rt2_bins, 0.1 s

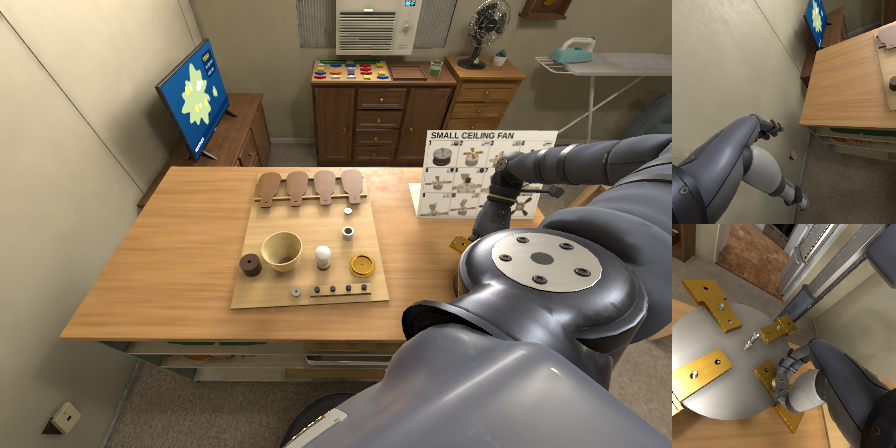R 153 -596 139, 0 0 -100, -49 87 0, 18, tips 15 30 125, 24 63 125, 5 63 126, -10 42 56, -22 42 51. L 380 332 432, 0 0 -100, -100 0 0, 96, tips 15 12 123, 21 -106 124, 4 -106 125, -13 -107 122, -28 -104 102. Base. Head -40 50. Camera 109 -49 716, 49 -41 -77, -64 -77 0

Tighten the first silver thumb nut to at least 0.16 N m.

0 128 128 128 128 128 85 246 128 128 128 128 128 128 128 128 128 128 128 128 128 128 128 128 128 128 128 128 128 0 128 128 128 128 128 128 128 128 128 128 128 128 128 128 128 128 128 128 128 128
